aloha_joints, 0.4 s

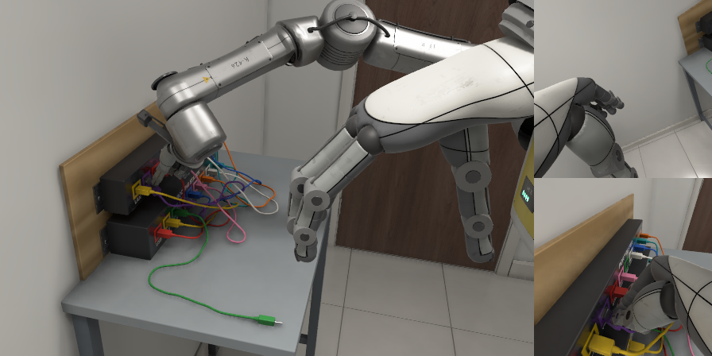R joints 106 21 -116 50 -97 85 -21, 810 -127 141, 57 -9 -82, -15 -99 0, 0, tips 17 45 135, 20 55 136, 7 47 73, -11 45 64. L joints 100 109 -66 109 -77 82 -154, 461 403 397, 0 0 -100, -100 0 0, 104, tips 9 10 133, 25 -112 135, 6 -113 135, -11 -113 131. Torso joints 675. Base. Camera 535 696 585, 6 -89 -46, -100 -8 4
[1.753, 1.907, -1.150, 1.903, -1.349, 1.435, -2.681, 1.00, 0.009, 0.010, 0.133, 0.025, -0.112, 0.135, 0.006, -0.113, 0.135, -0.011, -0.113, 0.131, 1.856, 0.375, -2.020, 0.879, -1.690, 1.475, -0.365, 0.00, 0.017, 0.045, 0.135, 0.020, 0.055, 0.136, 0.007, 0.047, 0.073, -0.011, 0.045, 0.064, 0.675, 0.000, 0.000, 0.000]

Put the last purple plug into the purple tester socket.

[1.753, 1.906, -1.150, 1.903, -1.349, 1.435, -2.681, 1.00, 0.009, 0.010, 0.133, 0.025, -0.112, 0.135, 0.006, -0.113, 0.135, -0.011, -0.113, 0.131, 1.870, 0.390, -2.020, 0.940, -1.690, 1.485, -0.325, 0.00, 0.018, 0.054, 0.132, 0.019, 0.048, 0.134, 0.007, 0.047, 0.078, -0.011, 0.043, 0.069, 0.675, 0.000, 0.000, 0.000]
